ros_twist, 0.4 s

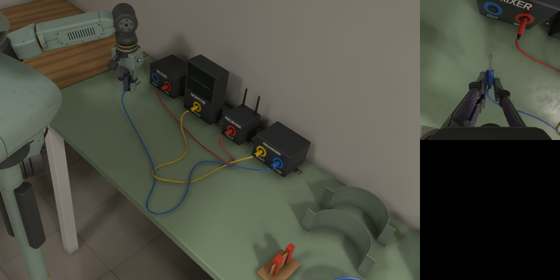R 729 37 78, 8 -1 -100, -4 -100 0, 13. Base. Camera -264 -653 915, 71 27 -65, 45 -89 12

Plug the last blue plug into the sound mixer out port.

twist: {linear: {x: 0.137, y: 0.026, z: -0.044}, angular: {x: 0.00, y: 0.00, z: -0.50}}
gripper: {position: 0.000}
cmd_vel: {linear: {x: 0.000, y: 0.000}, angular: {z: 0.000}}
